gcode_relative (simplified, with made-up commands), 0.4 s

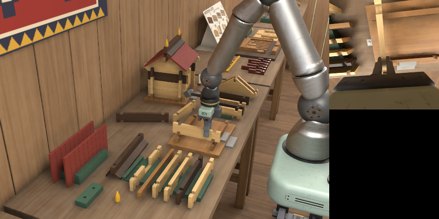R 397 -49 78, 0 0 -100, -1 -100 0, 11. Base. Camera 78 1155 787, 34 -83 -45, -92 -38 1

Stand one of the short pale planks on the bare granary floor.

G91 G1 X-0.5 Y-0.5 Z-17.4 A0.4 B-0.3 C0.5 S0.0
